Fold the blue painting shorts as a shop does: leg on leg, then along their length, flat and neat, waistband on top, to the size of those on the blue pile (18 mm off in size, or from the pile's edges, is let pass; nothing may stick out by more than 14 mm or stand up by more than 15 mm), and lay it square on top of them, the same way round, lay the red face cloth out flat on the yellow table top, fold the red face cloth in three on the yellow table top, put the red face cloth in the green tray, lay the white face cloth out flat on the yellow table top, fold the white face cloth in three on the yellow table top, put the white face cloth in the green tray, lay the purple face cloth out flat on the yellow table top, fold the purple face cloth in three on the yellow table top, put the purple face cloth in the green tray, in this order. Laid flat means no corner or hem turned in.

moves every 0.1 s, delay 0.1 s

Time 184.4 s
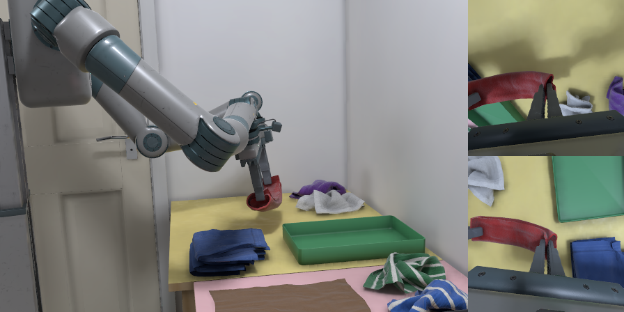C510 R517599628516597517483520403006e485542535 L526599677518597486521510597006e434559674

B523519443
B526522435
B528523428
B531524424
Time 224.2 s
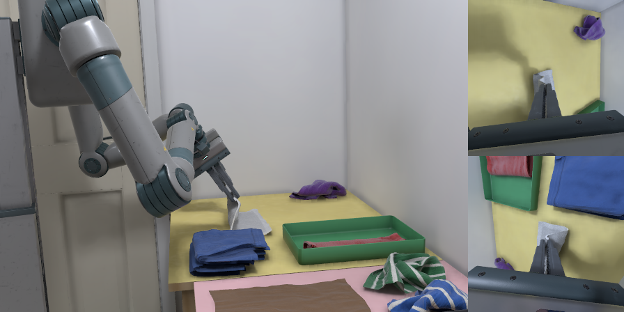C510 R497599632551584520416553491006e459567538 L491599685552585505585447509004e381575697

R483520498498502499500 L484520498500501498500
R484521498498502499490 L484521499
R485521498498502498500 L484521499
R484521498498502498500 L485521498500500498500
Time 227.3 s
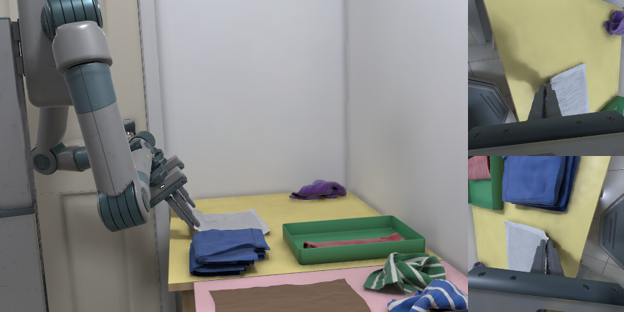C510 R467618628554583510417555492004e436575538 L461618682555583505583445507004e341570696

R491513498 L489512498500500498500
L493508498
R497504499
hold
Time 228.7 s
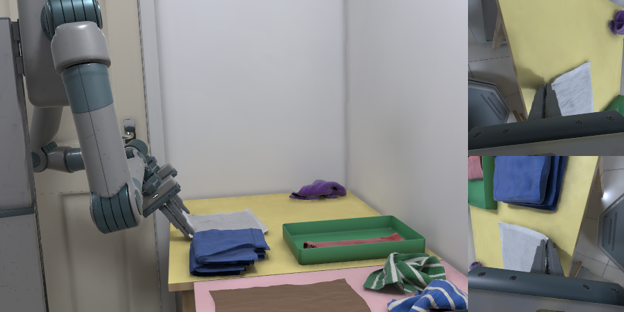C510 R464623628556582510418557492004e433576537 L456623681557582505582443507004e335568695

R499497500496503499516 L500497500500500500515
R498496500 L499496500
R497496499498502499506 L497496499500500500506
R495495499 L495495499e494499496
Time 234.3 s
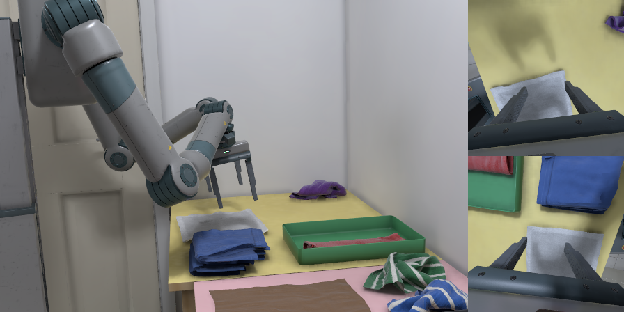C510 R500603634516599501402516490092e462567559 L491603687516599502598484510092e403571699

R529512502500497504489 L531512502499498504489
R526513501500497503500 L527513502500498503500
R523515502500497503488 L524515502500498503488
R520516502500498503500 L520516502500497503500
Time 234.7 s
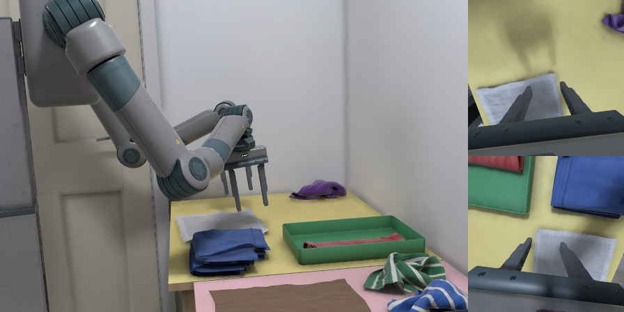C510 R511607635511599501401511487069e468564561 L502607688511599501599489512069e414568697

R516518502499498503489 L516518502500497503489
R512519501499498503500 L513519501500497503500
R509520500499498503493 L509520501499498503493
R505522500500498504500 L505522500499499504500
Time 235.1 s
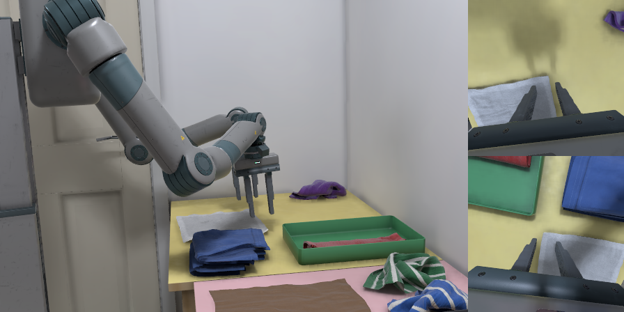C510 R517613636507600500401507485046e471562563 L508614689507600501599493516046e420566695

R502524500500499505497 L502523500499499504496
R500522500500499505500 L499522499499500504500
R499518500 L499518500499500503500
R499511500500500502500 L499511500500500502500
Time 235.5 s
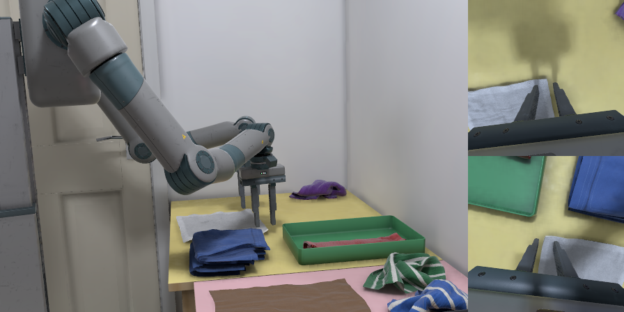C510 R519621636502600500401502483036e472561564 L509622689502600500599498517035e423564694

L499504500
hold
R499499499
hold
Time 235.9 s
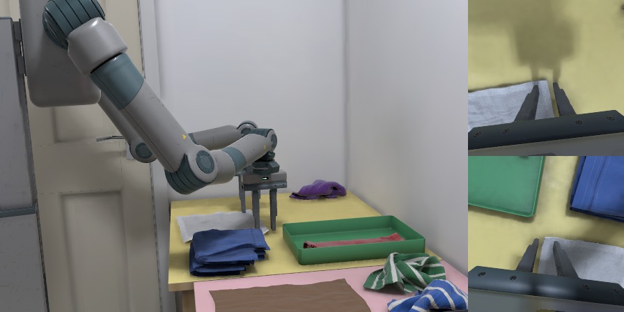C510 R519624636500600500401500483036e471561565 L509624689500600500599500517035e424564693

hold
hold
hold
R498498500
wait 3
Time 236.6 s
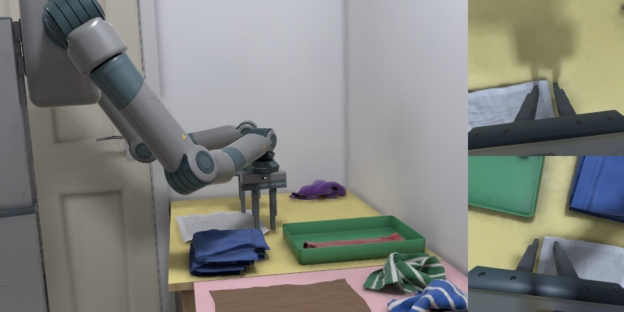C510 R518624636500600500401500483036e471562565 L509624689500600500599500517035e424564693

hold
R499500500
R499501500 L499500500
R499502500 L499501500
R499502499
R500502499
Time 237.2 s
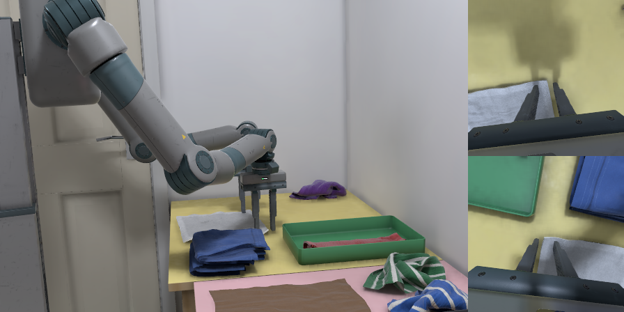C510 R518625636500600500401500483036e471562565 L509625689500600500599500517035e424564693

R500502499 L499500499
R500502500
R499502500 L499501499
R499502500
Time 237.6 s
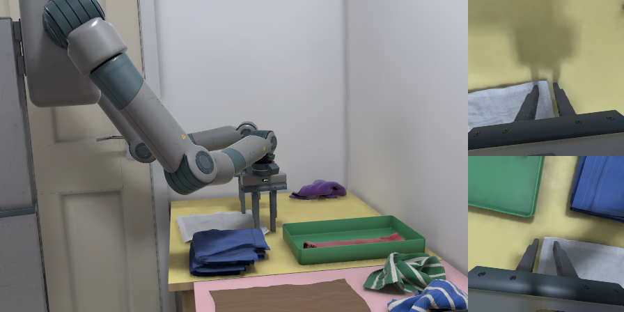C510 R518626636500600500401500483036e471562565 L509625689500600500599500517035e424564693

hold
L499500500
R499501500500500500494 L499500500500500500495
R498501500 L498501500
R497501499500500499495 L497501499500500500495
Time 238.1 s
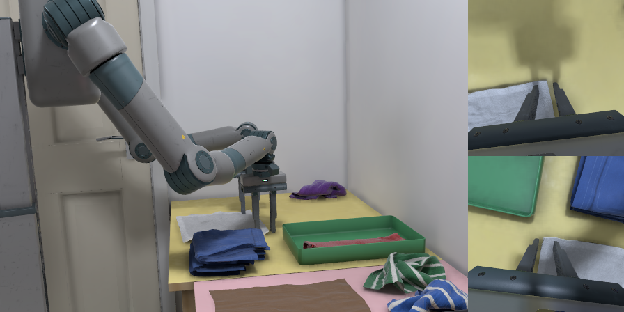C510 R518626636500600500401500483030e471562565 L509626689500600500599500517031e424564693

R496501499
R496501499500500499493 L496500499500500500492
R495502499500500500500 L495501499
R496502499500500500496 L495501499500500500496
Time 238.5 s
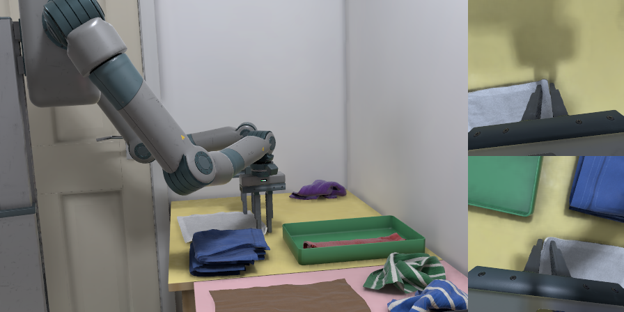C510 R517626636500600500401500483018e471562565 L508626689500600500599500517018e424564693

R495501498 L495501499
R495501498500500500495 L496501499500500500495
R495502498 L495501499
R495502498500500500497 L495502499500500500496
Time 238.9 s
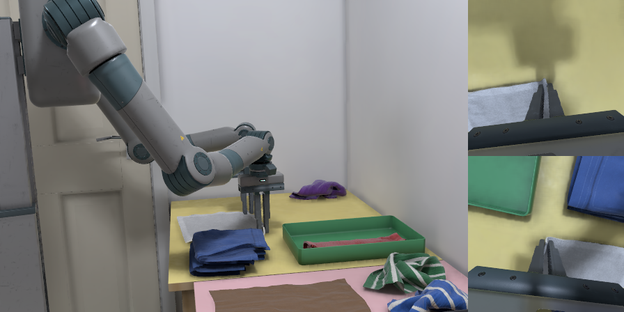C510 R516626636500600500401500483009e470562564 L507626689500600500599500517010e422565693

R495502498 L495502499
R495502498 L495502499
R495502498 L495502499
R495502498 L494502499
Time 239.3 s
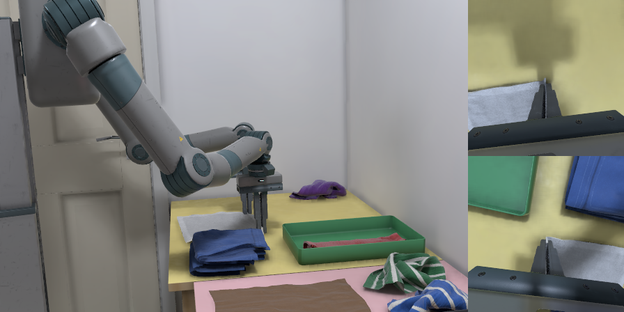C510 R515626635500600500401500483004e469563564 L507626688500600500599500517004e421565694

hold
hold
hold
hold
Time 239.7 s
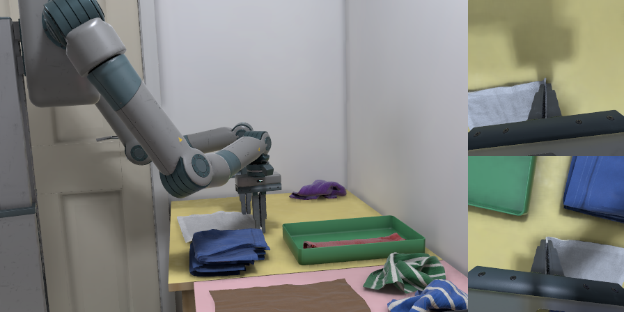C510 R515626635500600500401501483004e469563563 L506626688500600500599500517004e421566694

R497498499500500499500 L496498499500500499500
R495493498500500496500 L495493499501500496500
R492487498501500493500 L492487499501500493500
R489482497501500491500 L490482498502500490495
R487480497502500490500 L487480497502500490500
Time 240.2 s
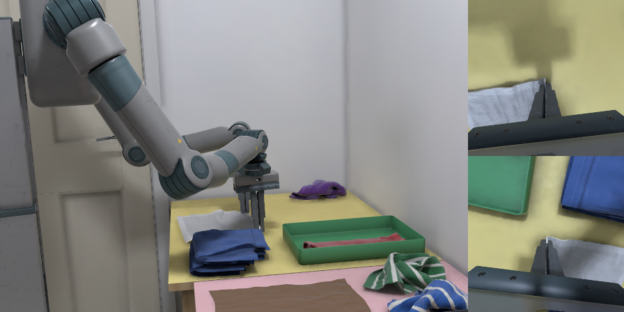C510 R514624635504600500402504483004e468564562 L505624688504600501598496517004e417567694

R486480497502500490500 L485481496502500490500
R483482496502500491500 L484483496502500491500
R482483496501500492500 L482484497502500492500
R480485496501500492500 L480485496501500492500
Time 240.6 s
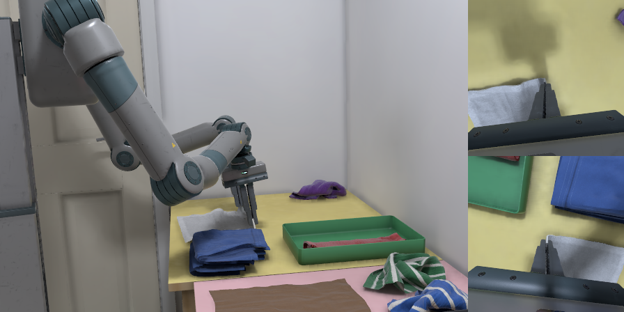C510 R509618634516599502403516483004e464567557 L500618687516599503597484517002e407571695

R479487496501500492500 L479487496501500492500
R478491496502500492500 L478491496502500492500
R478494495502500491500 L478494495502500492500
R478498495502500491500 L478498495502500491500
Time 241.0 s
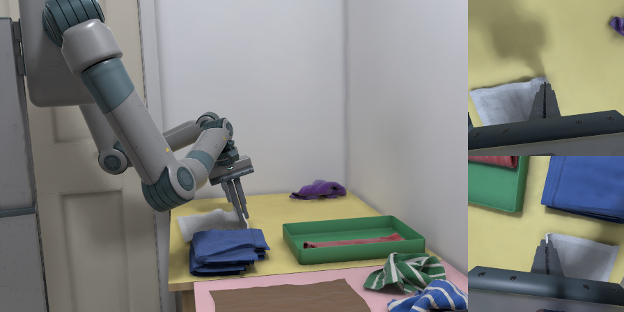C510 R502614633525597504405525483004e459569553 L493613686525597504595475517002e396573697

R478502495502500490500 L478502495502500490500e458506496
R478504496502500490500 L478505495502500490500e455505495
R478506496502500490500 L478507495502500490500e455504495
R479508496502500491500 L479508496502500491500e457502497
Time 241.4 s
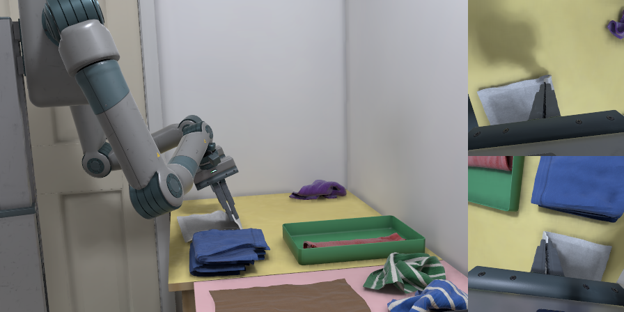C510 R495614632536593506408536484004e452571548 L486614685535593506592464516002e382576696

R481510495501500492500 L481510496502500491500e460501497
R482513496501500493500 L483513496501500492500e464499496
R484515496501500494500 L484515497501500494500
R487515497501500495500 L487515497501500495500
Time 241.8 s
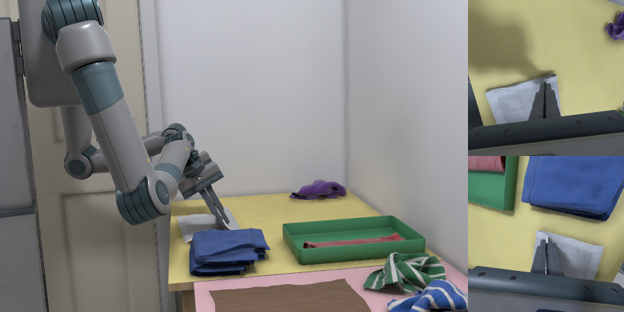C510 R489617631545589507412545485004e445573544 L479617684545589508588455515002e368576695

R491513498 L490513498
R495509499501500498500 L494509498
hold
hold
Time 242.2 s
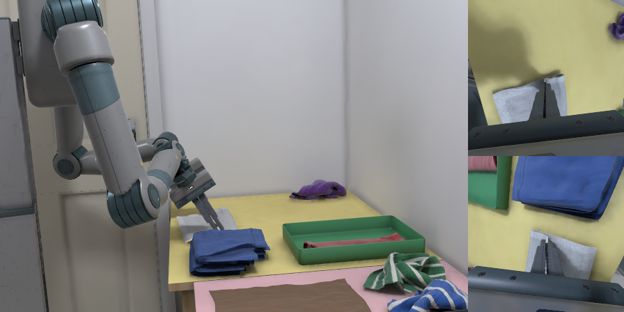C510 R485622630549587508414549485004e441574542 L476622683549587508586451515001e361575694

hold
hold
L498498499500500499500
L497497499
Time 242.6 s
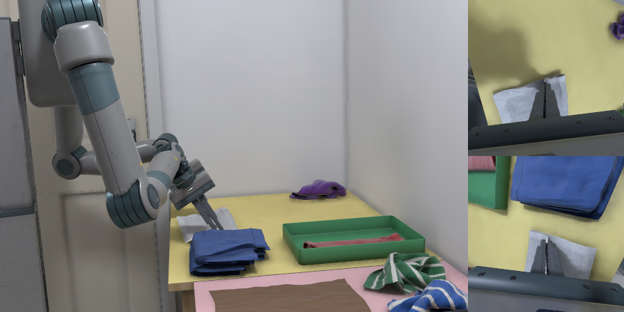C510 R485622630549587508414550485004e441574541 L476622683549587508586451515001e361575694

R499499499 L494496499
L493496499501500499500
L491498498
L491499498
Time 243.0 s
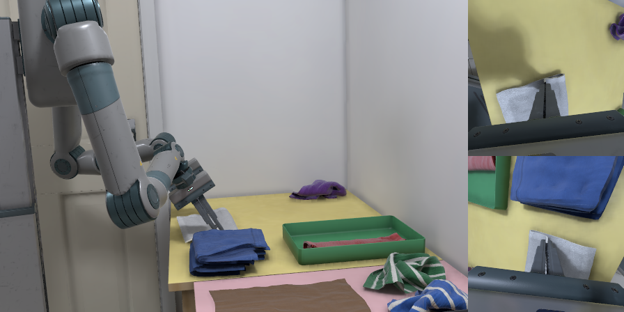C510 R485622630549587508414549485004e441574541 L474621683549587509585450515001e359575694

L492501498
L494501498
L496501499
hold
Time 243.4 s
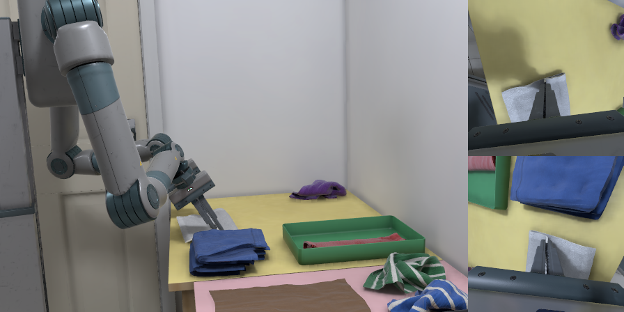C510 R485622630549587508414549485004e441574541 L472622682550586509585450515001e356575694

hold
hold
R499498500500500500508 L499498499500500500510
R499497500500500499516 L499497499499500500518
R499496500 L499496499
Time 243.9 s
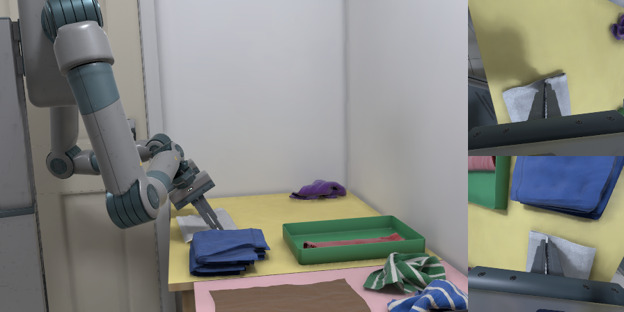C510 R485622630549587508414549485005e441574541 L471622682550586509585450515012e356575694

R497495499500500499506 L498496499500500500506
R495495499 L496495499
R493495498500500500506 L493495498500500500506
R491494497 L490493498
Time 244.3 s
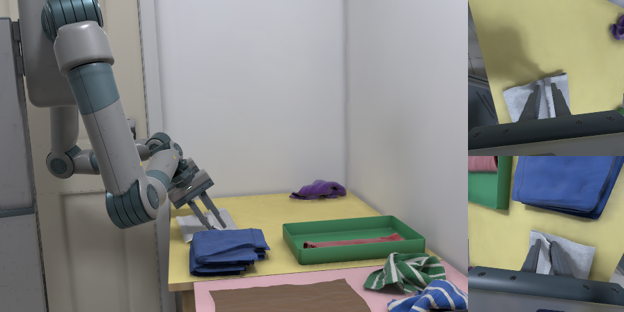C510 R484621630550586508415550485026e441574541 L471621682549587508585450515025e355575695

R488492497500500500508 L488491497500500500508
R486488497 L486488497
R486485497500500501523 L486485497500500501524
R492483498499500505500 L494484498499500505500
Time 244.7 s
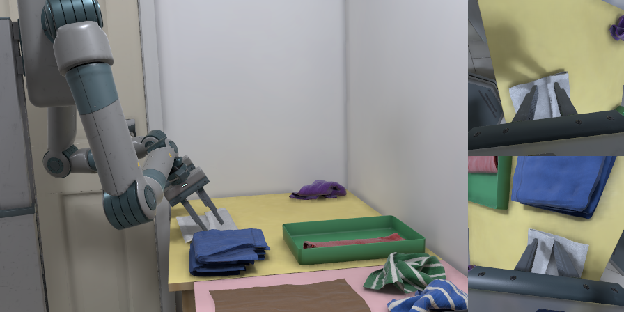C510 R481619629549587508415550485040e439575541 L467618682549587508585450515039e352574695

R499483500498500510524 L503483500498500510523
R505484501497501513500 L511485501497500514500e550508501
R507487501497500515523 L514488501497500516523
R507491501497500516500 L514491500497500516500
